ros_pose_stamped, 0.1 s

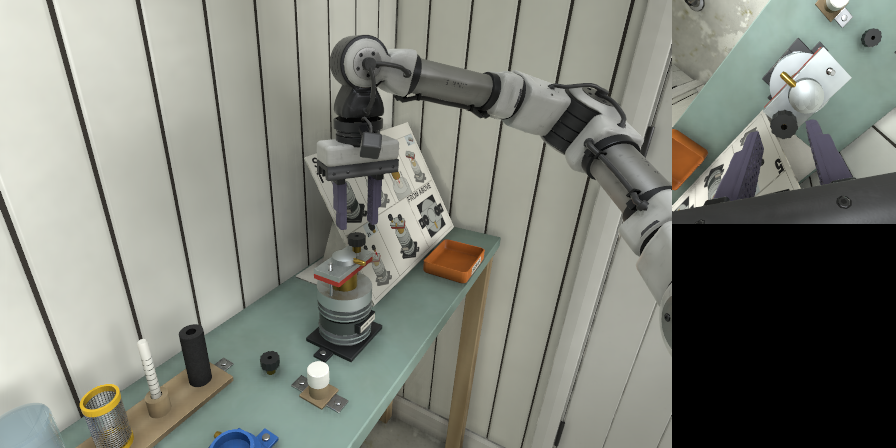R 676 65 202, 1 0 -100, 36 93 0, 42. Camera 276 469 445, 68 -61 -41, -67 -74 -2
pose: {position: {x: 0.6757, y: 0.0646, z: 0.2025}, orientation: {x: 0.185, y: 0.983, z: 0.001, w: 0.003}}
gripper: {position: 0.0417}

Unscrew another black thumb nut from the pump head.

pose: {position: {x: 0.6766, y: 0.0641, z: 0.1975}, orientation: {x: 0.228, y: 0.974, z: 0.001, w: 0.003}}
